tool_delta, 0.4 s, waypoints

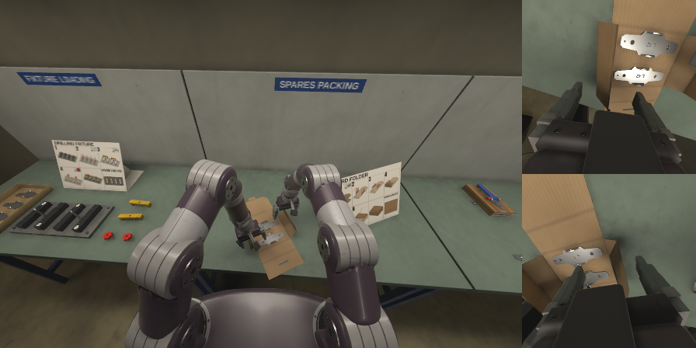R 117 761 494, -8 100 -3, 95 9 31, 94. L -35 759 353, 18 98 5, 93 -19 30, 94. Base. Camera 1703, 0 70 72, 100 0 0

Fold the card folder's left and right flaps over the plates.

R511522504491500491500 L502480506522501490500 B500500500
